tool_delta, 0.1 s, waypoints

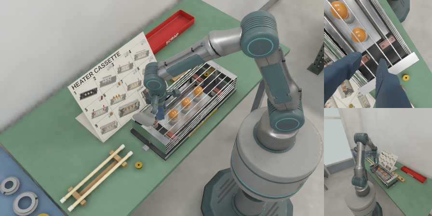R -25 1186 804, 6 100 1, -11 2 -99, 35. Base. Camera 1347, -1 82 58, 100 2 0

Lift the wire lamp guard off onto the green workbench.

R519459502499499563503 B500500500
